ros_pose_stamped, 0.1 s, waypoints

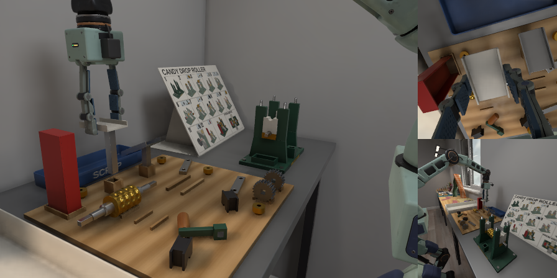R 641 123 167, -4 0 -100, 0 -100 0, 55. Base. Camera 150 548 312, 47 -84 -28, -87 -49 3
pose: {position: {x: 0.6409, y: 0.1231, z: 0.1674}, orientation: {x: -1.000, y: 0.001, z: 0.022, w: 0.000}}
gripper: {position: 0.0546}
base: {forward: 0.0000, left: 0.0000, turn_left: 0.000}

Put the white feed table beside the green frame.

pose: {position: {x: 0.6409, y: 0.1231, z: 0.1774}, orientation: {x: -1.000, y: 0.001, z: 0.017, w: 0.005}}
gripper: {position: 0.0436}
base: {forward: -0.0002, left: -0.0001, turn_left: 0.000}
